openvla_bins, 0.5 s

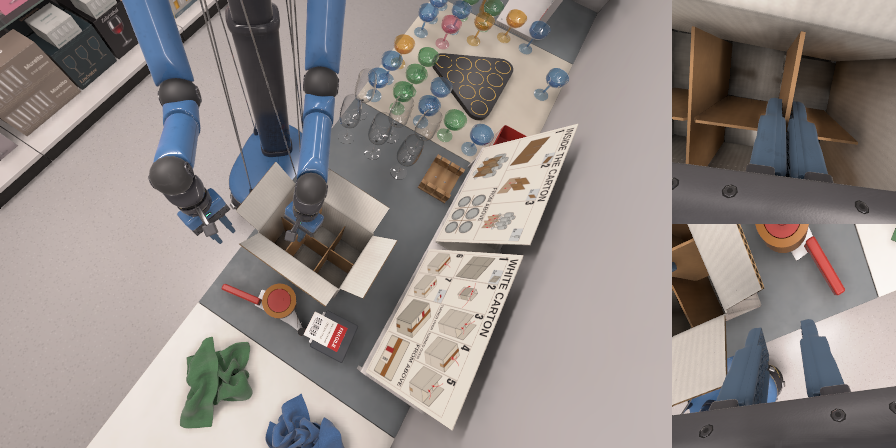R -285 21 804, 15 52 84, -71 65 -27, 30. L -108 32 931, -22 51 83, -82 -55 12, 6. Base. Camera 1105, 7 -32 -94

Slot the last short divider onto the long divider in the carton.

128 128 128 128 128 128 81 126 134 149 128 128 128 0 128 128 128
